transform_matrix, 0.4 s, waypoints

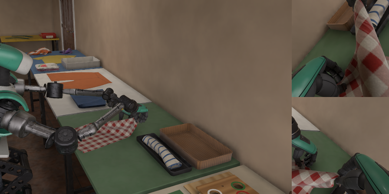R 712 -220 123, 15 30 -94, 88 39 26, 0, tips 14 43 125, 20 53 126, 4 51 126, -12 47 122, -28 49 109. L 716 -63 15, 0 0 -100, -92 40 0, 12, tips 15 -35 125, 21 -66 126, 4 -57 125, -13 -57 122, -28 -58 109. Base. Camera 68 -1526 768, 44 83 -33, 89 -46 3
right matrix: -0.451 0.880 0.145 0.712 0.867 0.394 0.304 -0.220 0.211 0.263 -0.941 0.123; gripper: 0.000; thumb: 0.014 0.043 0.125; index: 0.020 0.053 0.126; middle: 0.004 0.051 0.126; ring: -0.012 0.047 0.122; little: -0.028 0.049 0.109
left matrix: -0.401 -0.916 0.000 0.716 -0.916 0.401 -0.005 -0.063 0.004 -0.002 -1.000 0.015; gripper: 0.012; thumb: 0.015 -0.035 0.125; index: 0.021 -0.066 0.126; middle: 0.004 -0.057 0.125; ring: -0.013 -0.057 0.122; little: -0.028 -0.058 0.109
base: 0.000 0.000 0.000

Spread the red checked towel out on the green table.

right matrix: -0.446 0.883 0.143 0.713 0.870 0.391 0.299 -0.219 0.208 0.258 -0.944 0.122; thumb: 0.019 0.073 0.112; index: 0.020 0.033 0.118; middle: 0.005 0.042 0.121; ring: -0.012 0.048 0.122; little: -0.028 0.050 0.109
left matrix: -0.401 -0.916 -0.015 0.712 -0.916 0.400 0.006 -0.060 0.001 0.017 -1.000 0.008; gripper: 0.000; thumb: 0.015 -0.043 0.125; index: 0.021 -0.056 0.125; middle: 0.004 -0.049 0.125; ring: -0.013 -0.049 0.122; little: -0.027 -0.049 0.109
